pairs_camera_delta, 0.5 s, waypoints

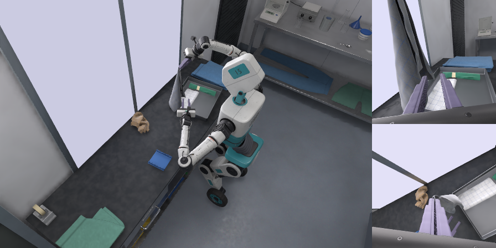R -31 -392 1777, -56 41 72, 78 -4 63, 2. L 0 -174 1958, -1 -66 75, 100 3 4, 31. Base. Camera 1639, 6 -62 -78

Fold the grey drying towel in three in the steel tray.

R: position x=+0 y=+0 z=-1 rotation rx=-0.1 ry=+0.0 rz=+0.0 grip=-1 | L: position x=-12 y=-14 z=+15 rotation rx=-0.3 ry=+0.1 rz=+0.2 | base forward=-1 left=+0 turn_left=+0.0
